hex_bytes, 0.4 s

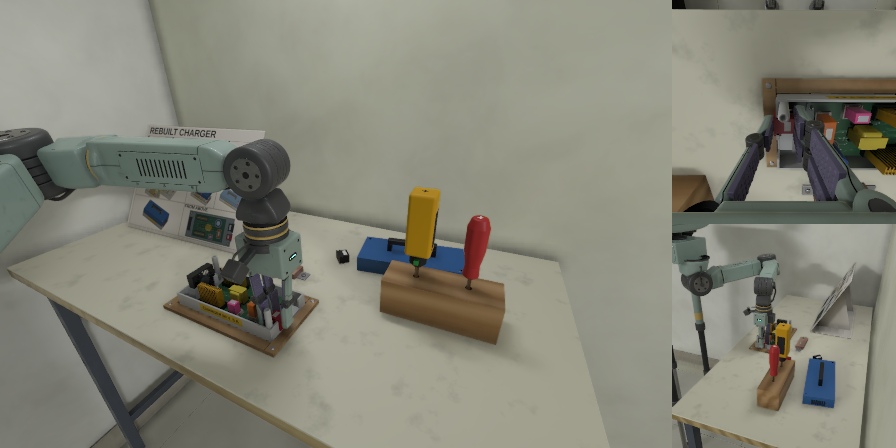R -106 348 388, 0 100 -1, -89 0 45, 23. Base. Camera 1182, -1 43 90, 100 3 0

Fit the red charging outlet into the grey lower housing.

800800800800800800AE3800800800
